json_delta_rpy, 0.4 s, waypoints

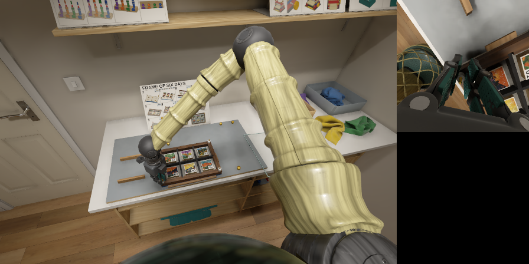R 601 -43 916, 0 0 -100, 56 -83 0, 16. Base. Head -24 44. Camera 125 -34 1651, 66 -29 -70, -41 -91 0

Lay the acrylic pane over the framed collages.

{"arm": {"position": {"x": 0.8, "y": 0.0, "z": 6.5}, "rotation": {"roll": 0.0, "pitch": -0.1, "yaw": 0.6}, "grip": 0.27}, "base": {"forward": 0.3, "left": 0.0, "turn_left": 0.0}, "head": {"pan": 0.1, "tilt": 0.0}}
